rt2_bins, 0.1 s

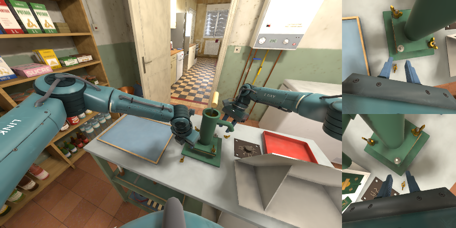R 569 -278 103, -14 31 -94, 90 43 1, 36. L 462 -71 102, 25 -24 -94, -67 -74 1, 33. Base. Camera 116 1 524, 80 1 -59, 2 -100 0

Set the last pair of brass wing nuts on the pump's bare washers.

0 133 118 120 128 129 107 171 123 133 119 128 128 128 171 128 128 128
